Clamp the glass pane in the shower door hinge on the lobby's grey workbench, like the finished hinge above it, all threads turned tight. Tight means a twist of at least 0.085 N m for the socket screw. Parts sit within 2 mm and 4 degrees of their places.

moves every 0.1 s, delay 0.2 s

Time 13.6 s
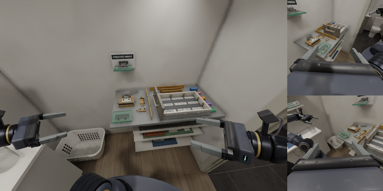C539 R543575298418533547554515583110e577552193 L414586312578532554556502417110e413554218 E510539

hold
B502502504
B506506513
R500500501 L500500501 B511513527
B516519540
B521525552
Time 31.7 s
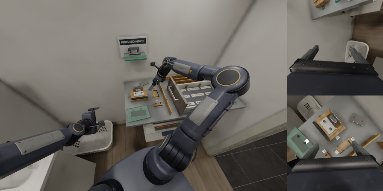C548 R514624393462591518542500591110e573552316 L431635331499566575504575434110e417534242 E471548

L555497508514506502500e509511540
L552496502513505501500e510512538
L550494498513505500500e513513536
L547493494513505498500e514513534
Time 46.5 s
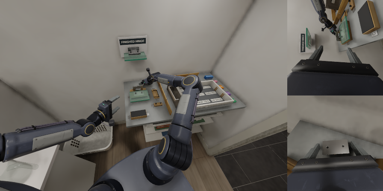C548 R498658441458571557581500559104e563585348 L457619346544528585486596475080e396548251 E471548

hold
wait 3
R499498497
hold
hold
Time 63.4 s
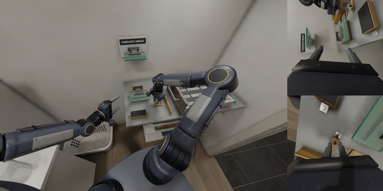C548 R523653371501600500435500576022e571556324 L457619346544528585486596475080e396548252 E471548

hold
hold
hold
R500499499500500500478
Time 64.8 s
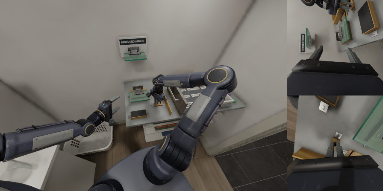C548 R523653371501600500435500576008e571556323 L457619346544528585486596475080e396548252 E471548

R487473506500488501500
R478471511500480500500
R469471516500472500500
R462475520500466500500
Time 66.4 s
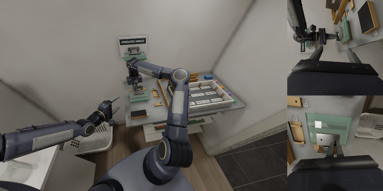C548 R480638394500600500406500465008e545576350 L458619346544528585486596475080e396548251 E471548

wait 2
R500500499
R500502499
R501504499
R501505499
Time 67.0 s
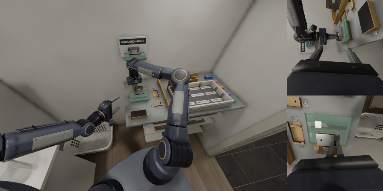C548 R480639394500600500406500465008e545576350 L457619346544528585487596475080e396548251 E471548

R500506499
R500506499
R500506499
R500505499
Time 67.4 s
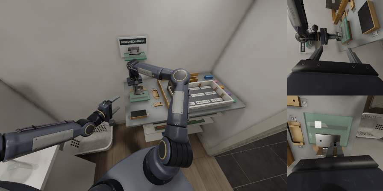C548 R480641394500600500406500465008e545577350 L457619346544528585487596475080e396548251 E471548

R500504499
R500503499
R500502499
R500501499
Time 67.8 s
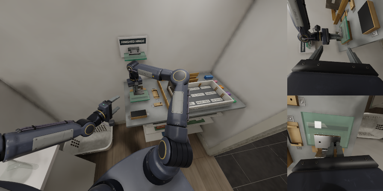C548 R480644394500600500406500465008e545578351 L457619346544528585487596475080e396548251 E471548

hold
hold
R500500499500522500500
R500500499500546500500
R500500499500557500500
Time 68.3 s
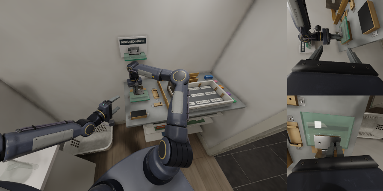C548 R480644394500600500405500467008e545578351 L457619346544528585487596475080e396548252 E471548

R500500499500557500500
R500500499500557500500
R500500499500558500500
R500500499500559500500
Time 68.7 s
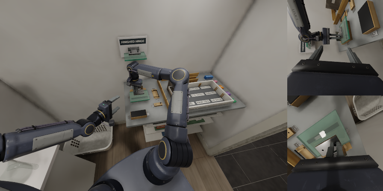C548 R480644394500600500416500554008e543574349 L457619346544528585487596475080e396548252 E471548

R500500499500557500500
R500500499500558500500
R500500499500558500500
R500500499500559500500
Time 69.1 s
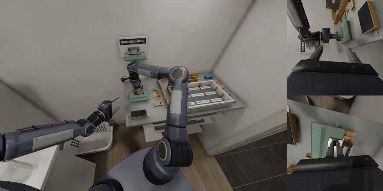C548 R480644394500600500483500598008e541570347 L457619346544528585487596475080e396548252 E471548

R500500499500558500500
R500500499500557499500
R500500499500557499500
R500500499500557500500
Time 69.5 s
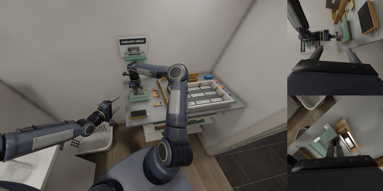C548 R480644394499600500554500584008e538566345 L457619346544528585487596475080e396548252 E471548

R500500499500559500500
R500500499500559500500
R500500499500557500500
R500500499500556500500
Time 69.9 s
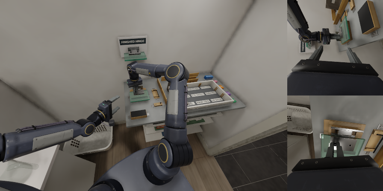C548 R480644394500600500599500517008e535563343 L457619346544528585487596475080e396548252 E471548

R500500499500558500500
R500500499500558499500
R500500499500558499500
R500500499500557500500e495498499
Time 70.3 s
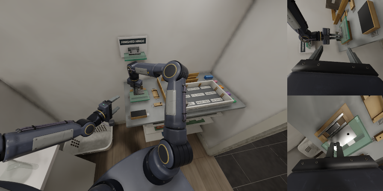C548 R480644394499600500579500439008e532560341 L457619346544528585487596475080e396548252 E471548

R500500499500558500500
R500500499500558500500
R500500499500557500500
R500500499500558500500
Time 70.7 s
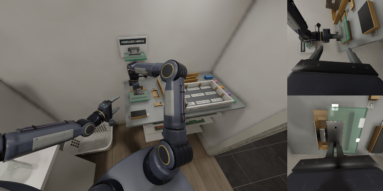C548 R480644394500600500509500400008e529558339 L457619346544528585487596475080e396548252 E471548

R500500499500555500510
R500500499500535500509
R500500499500513500500
hold
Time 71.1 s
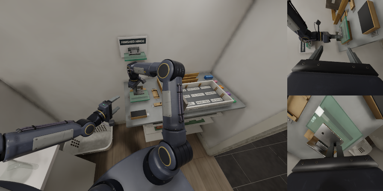C548 R480645394500600500436500423009e525556337 L457619346544528585487596475080e396548252 E471548

R501499499500496500500
R501499499500476500500
R501499499500454500500
R500499499500443500500
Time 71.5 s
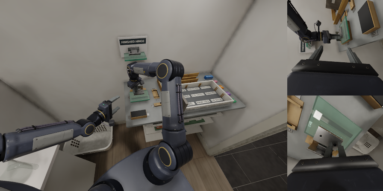C548 R480645394500600500437500423017e526556338 L458619346544528585487596475080e396548252 E471548

R500499499500440500500
R500499499500440500500
R500499499500439500500
R500499499500440501500
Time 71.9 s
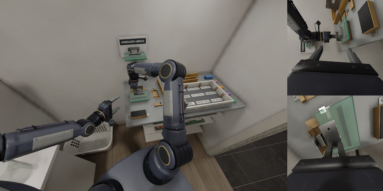C548 R480645394500600500512500401017e530559340 L457619346544528585487596475080e396548252 E471548

R500500499500441501500
R500500499500440500500
R500499499501439500500
R501499499501441501500
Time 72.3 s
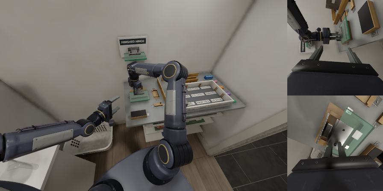C548 R480645394500600499589500454017e534562343 L457619346544528585487596475080e396548252 E471548

R501499498500440501500
R500499499500441500500
R500499499500440500500
R500500499500441500500
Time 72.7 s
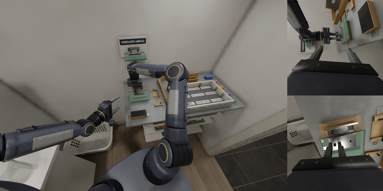C548 R480645394500600500596501528017e538566345 L457619346544528585487596475080e396548252 E471548

R500500499500441500500
R500499499500440500500
R500499499500440501500
R500499499500440501500
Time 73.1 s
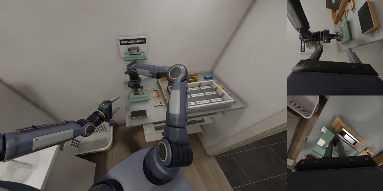C548 R480645394500600499543500590017e541570347 L457619346544528585487596475080e396548252 E471548

R500500499501441500500
R500499499501441500500
R500499498500440500500
R500499499500440500500
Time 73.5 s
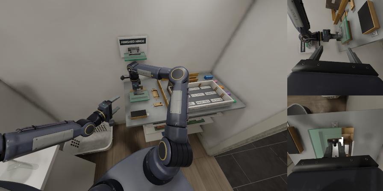C548 R480645394500600500460500592017e543574349 L457619346544528585487596475080e396548252 E471548

R501499499500441500500
R500499499500440500500
R500500499500441500500
R500500499500440500500
